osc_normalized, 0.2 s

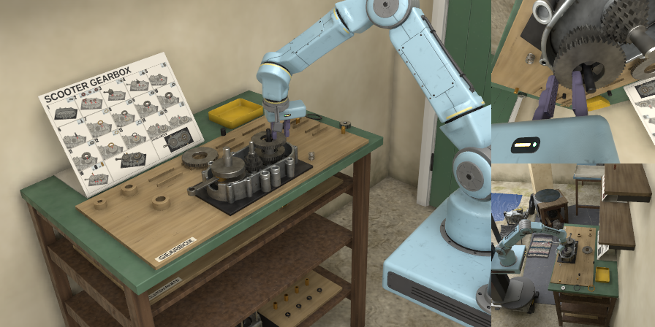R 617 34 119, 12 -8 -99, 58 81 0, 23. Camera -304 1112 847, 60 -62 -50, -75 -66 -8

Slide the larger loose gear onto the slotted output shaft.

[-0.001, -0.002, -0.030, 0.000, 0.000, 0.000, 0.62]
